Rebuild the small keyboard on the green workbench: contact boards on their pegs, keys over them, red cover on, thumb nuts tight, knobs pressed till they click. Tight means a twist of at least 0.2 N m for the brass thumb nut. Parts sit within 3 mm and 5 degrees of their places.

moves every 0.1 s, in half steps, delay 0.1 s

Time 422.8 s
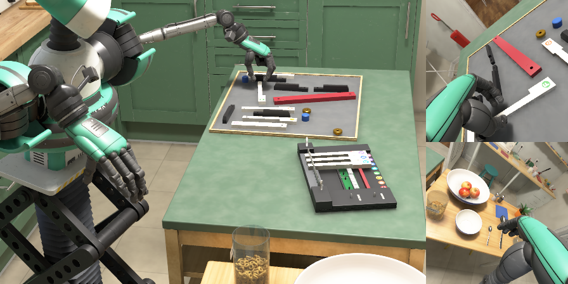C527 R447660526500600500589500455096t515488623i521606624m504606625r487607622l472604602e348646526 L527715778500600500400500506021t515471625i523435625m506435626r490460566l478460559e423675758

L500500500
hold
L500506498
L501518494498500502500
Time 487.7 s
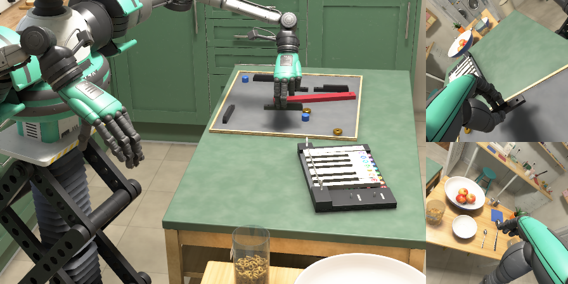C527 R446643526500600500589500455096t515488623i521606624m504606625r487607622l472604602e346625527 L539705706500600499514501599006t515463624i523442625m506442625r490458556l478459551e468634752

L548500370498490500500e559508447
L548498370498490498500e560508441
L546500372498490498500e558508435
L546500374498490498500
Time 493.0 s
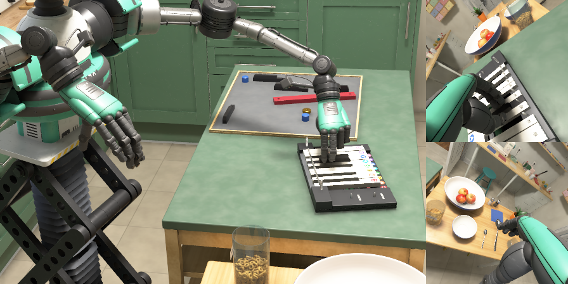C527 R447643526500600500589500455096t515488623i521606624m504606625r487607622l472604602e346625527 L561714646503600496497504600014t515467624i524439626m507439626r490460565l479461559e496643715

L492452547500472502500
L487462579500456502500
L485480599500448500500
L482494607500442500500
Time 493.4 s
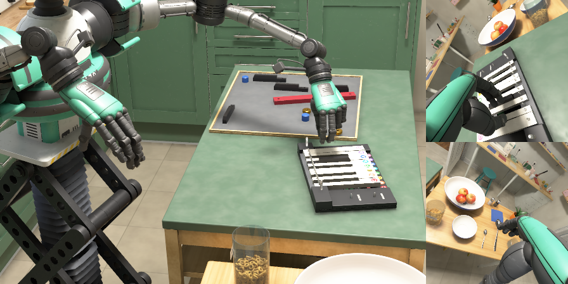C527 R447643526500600500589500455096t515488623i521606624m504606625r487607622l472604602e346625527 L559706658503600497474503597019t515470624i524436626m507436626r490460566l479461560e491638728

L482500607500440502500
L482500607500440502500
L482500607500442502500
L482500607500440502500
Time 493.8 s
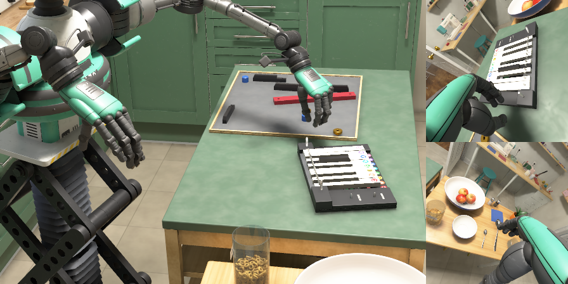C527 R447643526500600500589500455096t515488623i521606624m504606625r487607622l472604602e346625527 L556705681504600499436503576019t515470624i524436626m507436626r490460566l479461560e476635746

L482500609500440502500
L482500609500440502500
Re500500498 L484500609500440502500e439502533
L484500607500440502500
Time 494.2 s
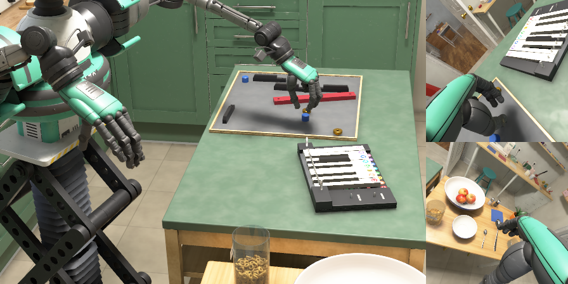C527 R447643526500600500589500455096t515488623i521606624m504606625r487607622l472604602e346625527 L552705704503600500409503542019t515470624i524436626m507436626r490460566l479461560e462633756

L484500607500440502500
L482500609500440502500
L484500609500440502500
L484500607500440502500
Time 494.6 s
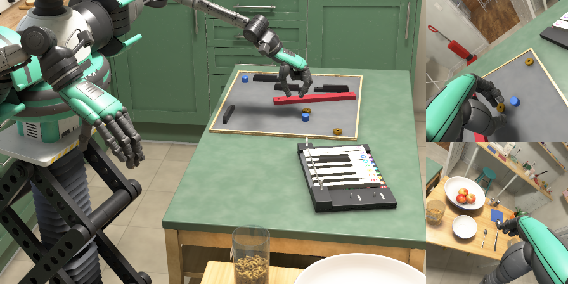C527 R447643526500600500589500455096t515488623i521606624m504606625r487607622l472604602e346625527 L548705727502600500400502498019t515470624i524436626m507436626r490460566l479461560e450634761

L484500607500440500500e469506509
L482498609502440500500
L482498609500440502500
L484500609500440502500
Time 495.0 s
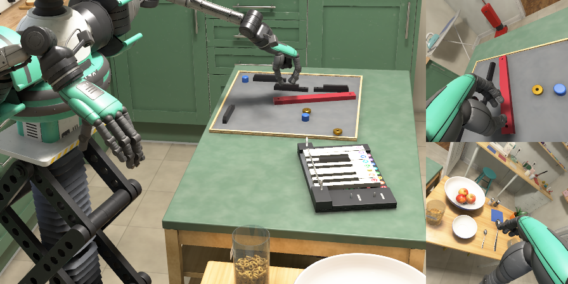C527 R447643526500600500589500455096t515488623i521606624m504606625r487607622l472604602e346625527 L545705750501600501410501456019t515470624i524436626m507436626r490460566l479461560e443634763

L484500607500440500500
L484500607500440500500
L482500609500440502500e514504497
L483504603500444502500e518510498
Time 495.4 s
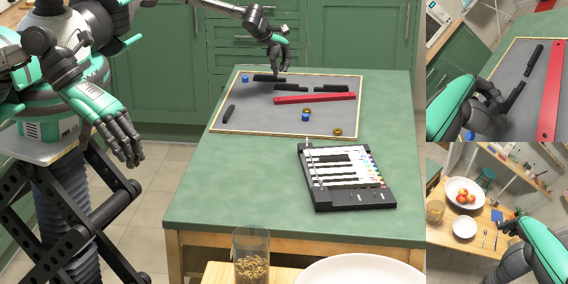C527 R447643526500600500589500455096t515488623i521606624m504606625r487607622l472604602e346625527 L541705773501600500438501421019t515470624i524436626m507436626r490460566l479461560e443634763

L486508593500448500500
L489514579500454500500
L490522563502464500500
L494526544502476500500
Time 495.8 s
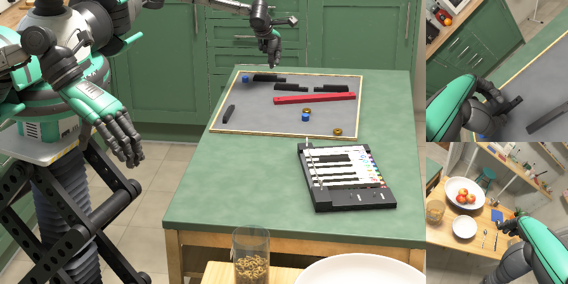C527 R447643526500600500589500455096t515488623i521606624m504606625r487607622l472604602e346625527 L538708792500600499471500404019t515470624i524436626m507436626r490460566l479461560e448635762

L498528522500488500500
L499522508500496500500
hold
hold
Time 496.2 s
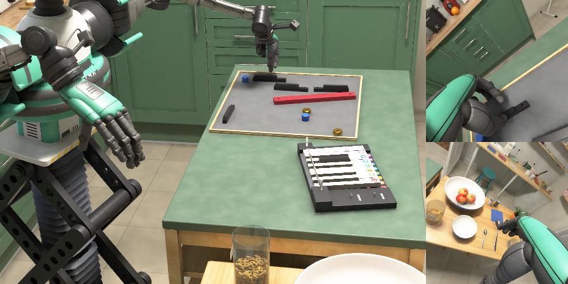C527 R447643526500600500589500455096t515488623i521606624m504606625r487607622l472604602e346625527 L538713797500600500479500402019t515470624i524436626m507436626r490460566l479461560e452635760

hold
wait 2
L500502498
hold
hold
